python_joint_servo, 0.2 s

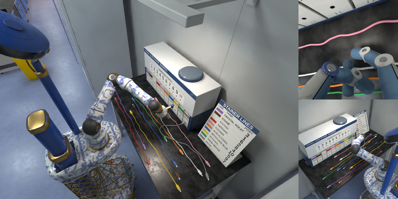R joints -42 60 -82 115 -82 -72 -120, 583 -54 903, 50 18 -85, -59 -64 -48, 21, tips 0 28 102, 12 7 147, -12 7 147. Torso joints 481. Base. Camera 114 -739 1892, 31 64 -70, 88 -47 -3
arm.servo_j([-0.741, 1.046, -1.430, 2.004, -1.422, -1.255, -2.102])
arm.gripper.move(0.021)
arm.move_thumb(0.000, 0.028, 0.102)
arm.move_index(0.012, 0.007, 0.147)
arm.move_middle(-0.012, 0.007, 0.147)
torso.move(0.481)
base.move(0.000, 0.000, 0.000)

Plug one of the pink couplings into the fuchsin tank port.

arm.servo_j([-0.825, 1.045, -1.436, 2.066, -1.385, -1.263, -2.246])
